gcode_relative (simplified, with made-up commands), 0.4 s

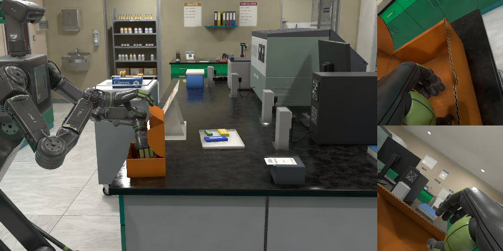R 518 -73 269, 70 18 -69, 67 16 73, 41, tips 15 19 124, 21 75 125, 4 75 125, -13 76 122, -27 77 110. L 495 -17 17, 1 -1 -100, -29 96 -1, 42, tips 16 -17 124, 21 -74 125, 4 -73 125, -13 -76 122, -27 -78 110. Base. Camera 568 -1660 600, 8 97 -25, 100 -8 -1

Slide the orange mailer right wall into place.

T1 G91 G1 X-6.5 Y-21.3 Z4.7 A-4.0 B1.0 C5.0 S37.9
T1 M100 (thumb) -0.1 1.0 -0.2
T1 M100 (index) 0.0 -1.9 0.0
T1 M100 (middle) 0.0 -0.1 1.1
T1 M100 (ring) 0.4 -1.7 0.1
T1 M100 (little) 0.1 0.9 0.0
T2 G91 G1 X0.1 Y0.0 Z7.8 A0.0 B0.0 C0.0 S41.3
T2 M100 (thumb) -0.9 6.7 1.6
T2 M100 (index) 0.0 -4.8 0.9
T2 M100 (middle) 0.0 -4.4 0.9
T2 M100 (ring) 0.0 -3.2 0.0
T2 M100 (little) 0.1 -3.2 0.0
